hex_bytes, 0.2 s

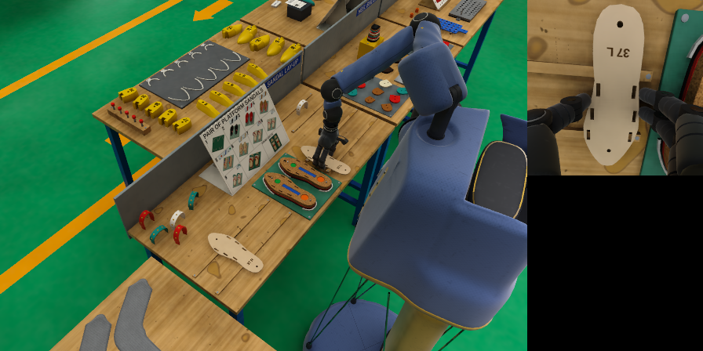R 284 1461 1413, 0 100 0, -59 0 -81, 70, tips 0 -47 177, 15 43 178, -15 47 178. Base. Camera 1484, 0 74 67, 100 0 0

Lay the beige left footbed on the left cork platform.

7FA81175D800800800A438008008008008008008007F2803800800800
